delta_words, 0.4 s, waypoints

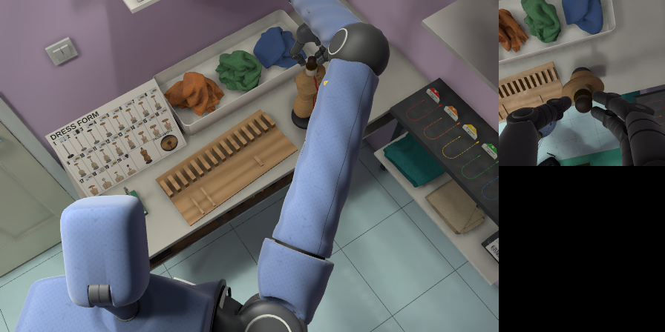R 137 1314 1063, 0 100 1, 97 -1 26, 34, tips 0 -29 177, 15 27 178, -15 27 178. Base. Camera 1668, -5 89 45, 100 5 0

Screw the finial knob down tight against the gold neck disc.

R right 0 ccw 3 close 2t500502500i500499500m500498500 B500500500
